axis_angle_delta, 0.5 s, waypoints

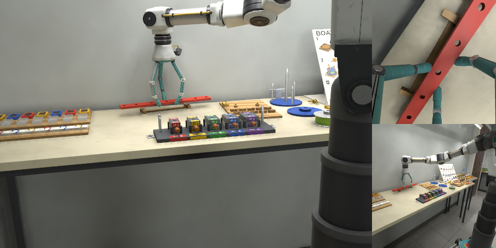R 638 -538 36, 0 0 -100, -67 74 0, 47, tips 0 -10 196, 31 25 201, -31 25 200. Base. Camera 25 737 342, 37 -89 -27, -92 -38 -3

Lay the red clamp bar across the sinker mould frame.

position: -14.1 11.6 5.7; rotation: 0.30 0.25 -0.92 5.9; gripper: 3.3; thumb: 0.0 1.3 -0.5; index: -0.1 -0.9 -0.1; middle: 0.1 -0.9 -0.1
base: 0.0 0.0 0.0
